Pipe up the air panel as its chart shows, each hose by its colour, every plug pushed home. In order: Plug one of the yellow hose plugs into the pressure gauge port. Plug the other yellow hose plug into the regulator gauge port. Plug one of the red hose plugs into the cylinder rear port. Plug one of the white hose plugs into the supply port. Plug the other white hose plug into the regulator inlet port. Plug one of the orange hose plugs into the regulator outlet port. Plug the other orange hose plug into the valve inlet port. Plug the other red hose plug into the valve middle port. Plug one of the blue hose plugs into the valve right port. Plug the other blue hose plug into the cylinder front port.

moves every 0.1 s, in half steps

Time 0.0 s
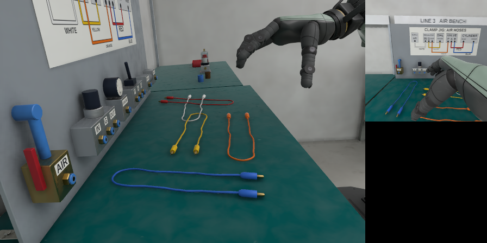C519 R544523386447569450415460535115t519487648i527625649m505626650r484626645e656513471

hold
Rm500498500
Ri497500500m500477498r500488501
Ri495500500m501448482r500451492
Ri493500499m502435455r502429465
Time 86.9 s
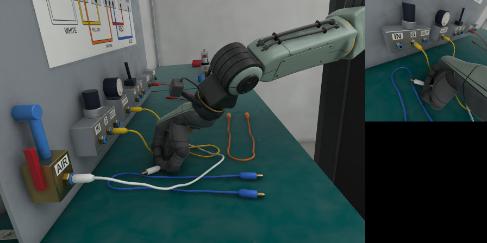C519 R482571372467591474451507587000t522547627i525565629m508553577r487550569e597498392

Rt501504498i501496498m500500502r500500502
Rt500495500i499506500m500498508r500499506
Rt500488503i498513502m500499508r500499506
Rt500486504i498514502m500500507r500499507
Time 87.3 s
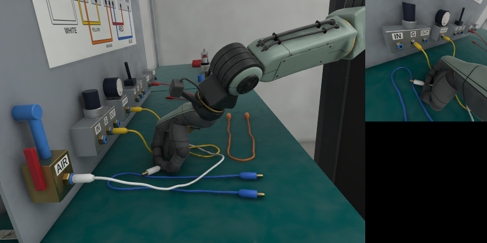C519 R482571372467591474451507587000t523544627i525568628m508552583r487550573e597498392

Rt500487504i498513503m500501505r500499507
Rt499491501i498510502m500500505
Rt499493500i498508502
R502500501
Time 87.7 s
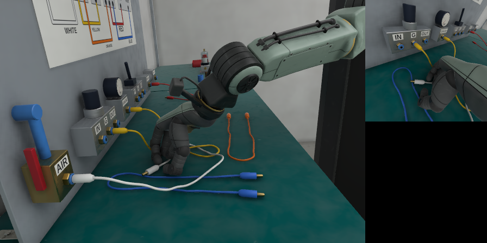C519 R482570371467591474451506587015t522531629i523578629m508552589r487549580e597498392

R512478508t500504499i500500501r500500499
R523458515t501513496i502490497m500500497r500500497
R532456520t502519493i503482493m500500496r500500496
R535468521t500498501i500501501m500500501r500500501
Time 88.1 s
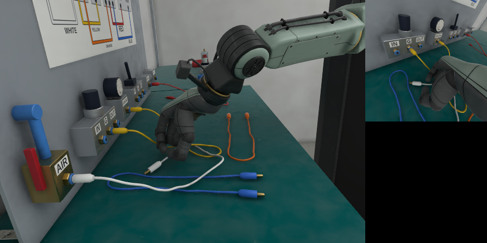C519 R486563374467591474451507587002t523541626i525571627m508552587r487549577e603497394

R523484513t499494503i498507503
Ri498509504m500500503
hold
Rt500499500
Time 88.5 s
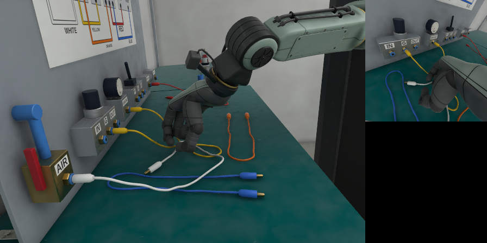C519 R489561376467591474451507587011t522535629i523578630m508552589r487549580e607497395

R499500498501498498500
R493502481504494493500
R486504462508490488500
R478508456509488484500
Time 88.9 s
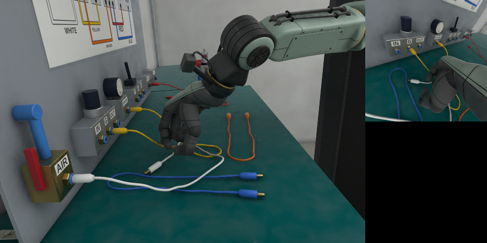C519 R488562372473593476447506585011t522535629i523578630m508552589r487549580e602497394

R472514462509490484500
R467518484508494488500
R465520504505498491500
R474520517
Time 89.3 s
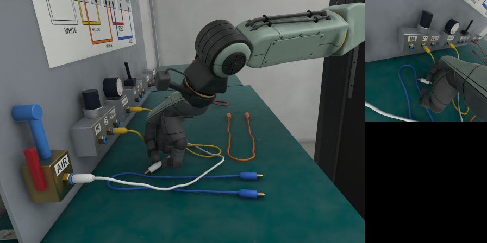C519 R482566368483597481444507583011t522535629i523578630m508552589r487549580e590498389

R482520520
R491520516
R496518507
R499510502i500501500
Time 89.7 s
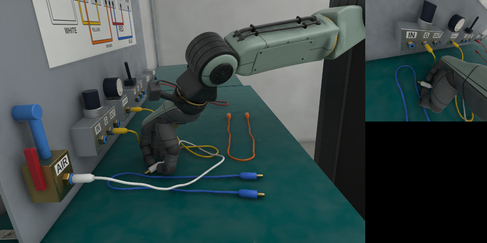C519 R479570371484597481444507582011t522535629i523577630m508552589r487549580e588498389

Ri500501501
hold
R500504500
hold
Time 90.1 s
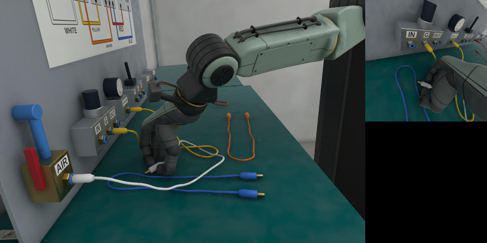C519 R479570371483597481444507583011t522535629i524577630m508552589r487549580e588498389

Ri499502502
Rt500501500i500500501
hold
Rt501507497i501494498m500500498r500500498
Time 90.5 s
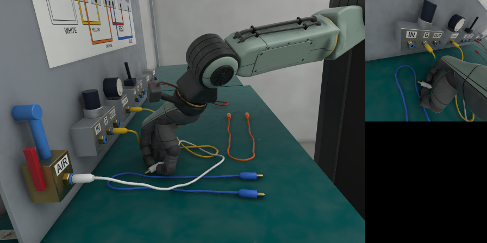C519 R479570371483597481444507583010t522535629i524577630m508552589r487549580e588498389

Rt501513494i502489495m500500496r500500496
Rt502518492i503484492
Rt501512495i502489495m500500496r500500496
Rt499493503i499503503m500500504r500500503
